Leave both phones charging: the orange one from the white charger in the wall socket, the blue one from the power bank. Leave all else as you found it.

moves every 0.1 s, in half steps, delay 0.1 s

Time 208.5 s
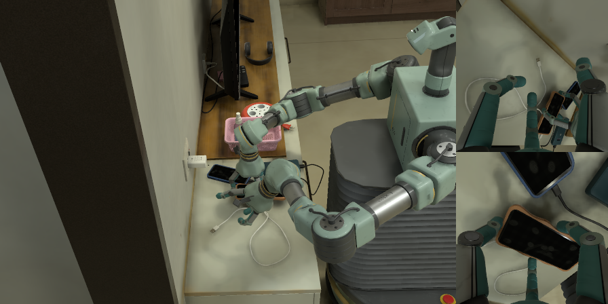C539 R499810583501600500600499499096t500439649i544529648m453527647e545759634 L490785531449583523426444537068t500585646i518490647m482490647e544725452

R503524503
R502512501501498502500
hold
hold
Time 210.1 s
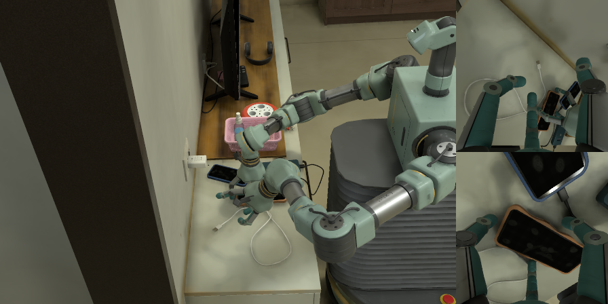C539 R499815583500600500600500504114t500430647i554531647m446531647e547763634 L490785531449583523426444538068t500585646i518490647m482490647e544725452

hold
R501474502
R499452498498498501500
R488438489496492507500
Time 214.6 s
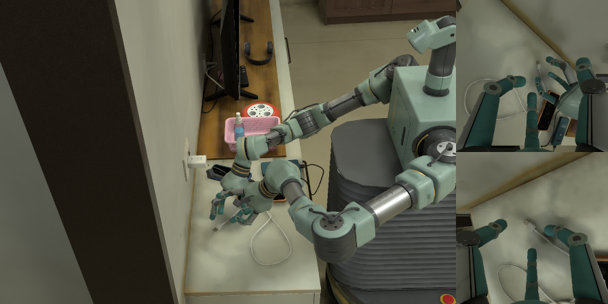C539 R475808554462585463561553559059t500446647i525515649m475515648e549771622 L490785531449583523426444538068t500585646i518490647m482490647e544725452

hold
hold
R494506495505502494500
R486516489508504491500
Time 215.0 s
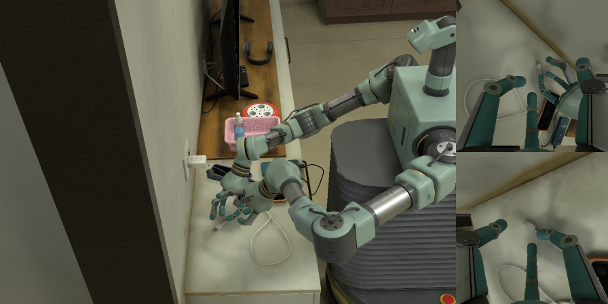C539 R475808554462585463561553559043t500446647i515509647m485509647e549771622 L490785531449583523426444538068t500585646i518490647m482490647e544725452

R485524486508504491500
R490526488507504494500
R494524495
R498516499
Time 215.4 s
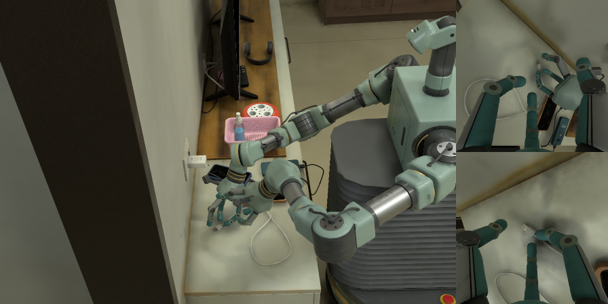C539 R473813552466588468565547560043t500446647i515508647m485508647e547769616 L490785531449583523426444538068t500585646i518490647m482490647e544725452

R501508502
R502502501
Ri501501500m500501500
Ri501502500m500502500
Ri501503500m500503500
Ri491497500m509497500
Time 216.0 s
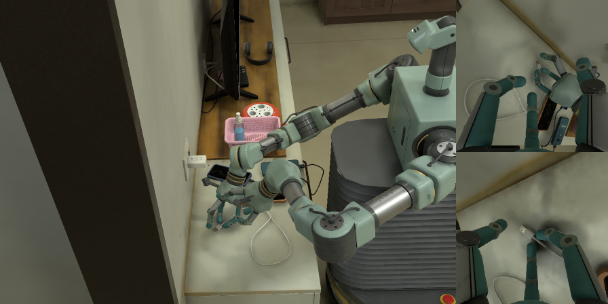C539 R472815552465588468565547560043t500446647i515508646m485508646e547769615 L490784531449583523426444538068t500585646i518490647m482490647e544725452

Rm508497500
Ri493498500m506498500
Ri500500501m500500501
Ri497499500m504499500
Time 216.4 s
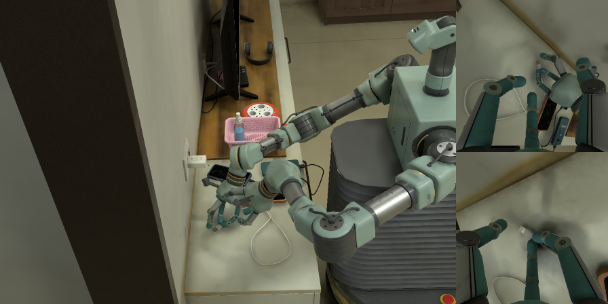C539 R472815552465588468565547560033t500446647i508505646m492505646e547769615 L490785531449583523426444538068t500585646i518490647m482490647e544725452

Ri496499500m505499500
Ri495499499m505499499
Rm504500499
Ri496500499
Rm504500499
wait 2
R504492501
R509482502500502500500
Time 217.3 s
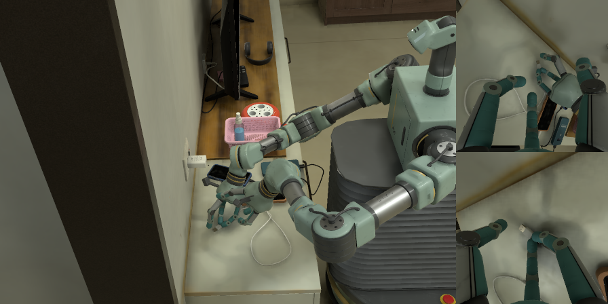C539 R472815552465588468565547560031t500446647i507504648m493504648e547769615 L490784531449583523426444538068t500585646i518490647m482490647e544725452

R518474503500506500500
R527468507500512500500i494499499m506499499
R534468511500518500500i494498499m506498499
R539470513500520500500i493498498m507498498
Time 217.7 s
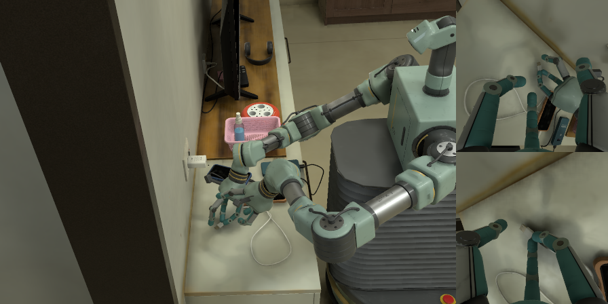C539 R475812552464588470567547558031t500446647i507505648m493505648e548769617 L490785531449583523426444538068t500585646i518490647m482490647e544725452

R539472511500520500500i493498498m507498498
R534476511500518500500e512514511
R523482506
hold
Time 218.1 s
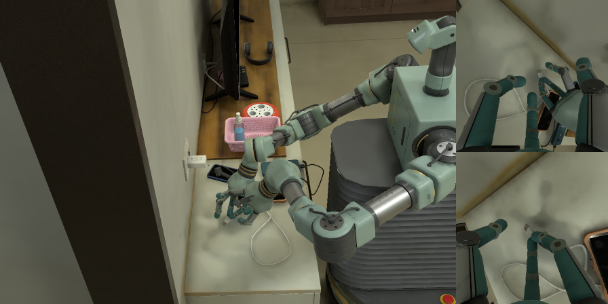C539 R481807554461588474573547549029t500446647i506504649m495504649e550771621 L490784531449583523426444538068t500585646i518490647m482490647e544725452

hold
hold
hold
hold
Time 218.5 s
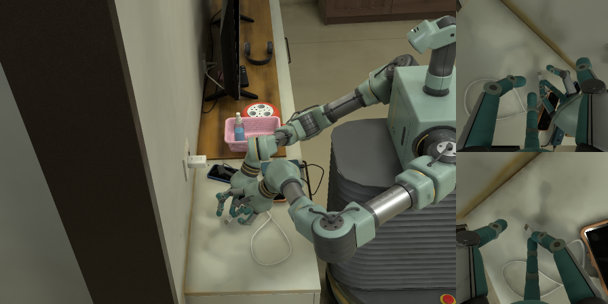C539 R482806555460588475574547547029t500446647i506504649m495504649e550772621 L490785531449583523426444538068t500585646i518490647m482490647e544725452

hold
R505480509497508505500
R510464518495516510500
R512446528494524514500
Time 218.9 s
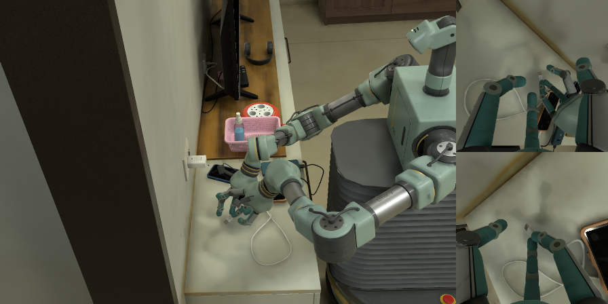C539 R482806555460588475575547547029t500446647i506504649m495504649e550772621 L490785531449583523426444538068t500585646i518490647m482490647e544725452

R514438531493526517500
R514432533491528519500
R513432536491530519500 L501498504
R510432533493530519500e505504511 L501498525502502499500
